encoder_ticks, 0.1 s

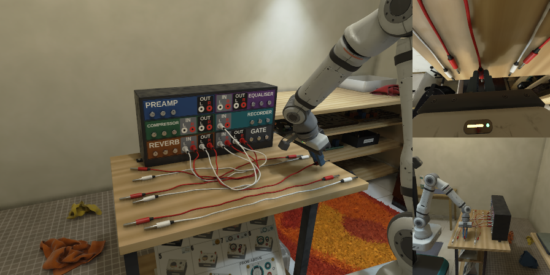R joints -2 12 124 -44 50 117, 504 -101 37, 6 -52 -85, 99 12 0, 12. Torso joints 300. Base. Camera -156 487 422, 90 -27 -35, -29 -96 -1
2022,2183,3455,1549,2612,3377,12,300,0,0,2048

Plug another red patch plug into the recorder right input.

2005,2102,3452,1564,2615,3228,0,300,0,0,2048
